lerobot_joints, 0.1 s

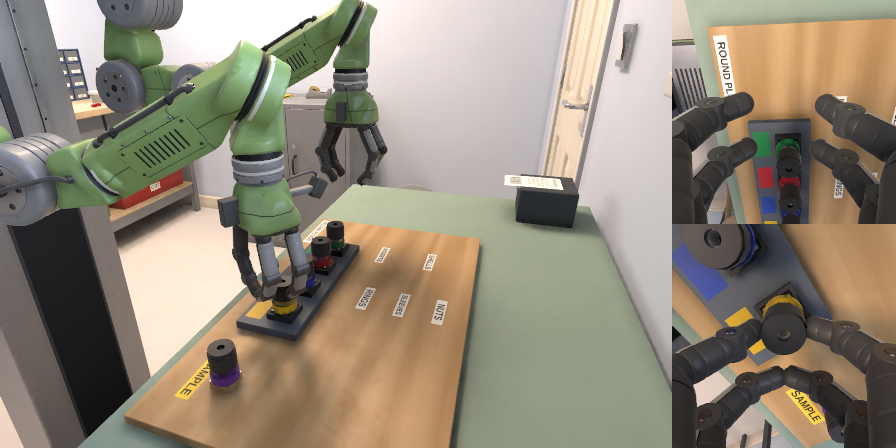R joints -15 -14 70 61 112 158 159, 475 -90 76, 0 0 -100, 85 -53 0, 25, tips 18 -20 147, 18 21 147, -18 6 142, -18 -6 141. L joints 2 -20 97 40 69 -159 -117, 483 216 142, 0 0 -100, 100 -7 0, 41, tips 19 28 146, 18 -29 147, -18 -28 147, -18 28 147. Torso joints 717. Base. Camera 729 -501 374, -33 85 -40, 94 35 -2
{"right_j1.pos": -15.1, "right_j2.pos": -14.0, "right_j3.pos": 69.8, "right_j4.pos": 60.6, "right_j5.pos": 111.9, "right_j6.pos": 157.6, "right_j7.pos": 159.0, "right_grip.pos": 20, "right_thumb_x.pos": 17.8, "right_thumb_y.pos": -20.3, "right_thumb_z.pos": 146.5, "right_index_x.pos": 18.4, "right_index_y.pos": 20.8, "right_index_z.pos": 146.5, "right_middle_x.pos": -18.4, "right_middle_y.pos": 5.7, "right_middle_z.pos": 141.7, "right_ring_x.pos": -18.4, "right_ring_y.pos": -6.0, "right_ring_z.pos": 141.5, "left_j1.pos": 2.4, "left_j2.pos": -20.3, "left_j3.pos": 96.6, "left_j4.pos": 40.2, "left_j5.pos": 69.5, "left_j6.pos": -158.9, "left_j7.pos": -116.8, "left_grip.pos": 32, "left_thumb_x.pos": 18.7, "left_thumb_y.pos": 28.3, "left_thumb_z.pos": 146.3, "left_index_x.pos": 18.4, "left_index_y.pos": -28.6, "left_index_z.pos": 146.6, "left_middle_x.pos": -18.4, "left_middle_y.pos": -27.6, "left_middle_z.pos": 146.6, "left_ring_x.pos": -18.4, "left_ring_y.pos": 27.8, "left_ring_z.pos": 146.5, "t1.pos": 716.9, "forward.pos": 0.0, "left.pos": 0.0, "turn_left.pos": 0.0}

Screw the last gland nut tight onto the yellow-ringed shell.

{"right_j1.pos": -15.3, "right_j2.pos": -13.8, "right_j3.pos": 68.4, "right_j4.pos": 62.1, "right_j5.pos": 110.6, "right_j6.pos": 159.0, "right_j7.pos": 163.8, "right_grip.pos": 8, "right_thumb_x.pos": 18.0, "right_thumb_y.pos": -3.4, "right_thumb_z.pos": 140.3, "right_index_x.pos": 18.4, "right_index_y.pos": -3.5, "right_index_z.pos": 136.7, "right_middle_x.pos": -18.4, "right_middle_y.pos": -2.3, "right_middle_z.pos": 137.2, "right_ring_x.pos": -18.4, "right_ring_y.pos": 1.7, "right_ring_z.pos": 137.8, "left_j1.pos": 2.4, "left_j2.pos": -20.3, "left_j3.pos": 96.5, "left_j4.pos": 40.4, "left_j5.pos": 69.4, "left_j6.pos": -158.8, "left_j7.pos": -116.9, "left_grip.pos": 33, "left_thumb_x.pos": 19.1, "left_thumb_y.pos": 28.6, "left_thumb_z.pos": 146.6, "left_index_x.pos": 18.4, "left_index_y.pos": -29.0, "left_index_z.pos": 146.8, "left_middle_x.pos": -18.4, "left_middle_y.pos": -27.3, "left_middle_z.pos": 146.8, "left_ring_x.pos": -18.4, "left_ring_y.pos": 27.9, "left_ring_z.pos": 146.5, "t1.pos": 717.3, "forward.pos": 0.1, "left.pos": 0.0, "turn_left.pos": 0.0}
